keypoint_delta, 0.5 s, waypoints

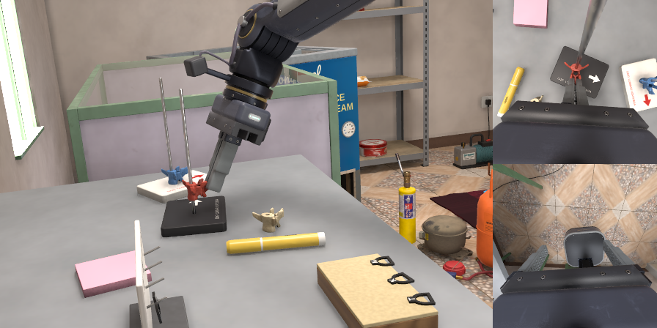R 458 163 820, 0 100 0, 94 0 34, 110. L -66 239 794, -42 89 -17, -37 0 93, 2. Camera 294, -2 26 96, 100 8 0

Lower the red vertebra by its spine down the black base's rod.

R500500500500500500500500500 L500523501501500495498500504
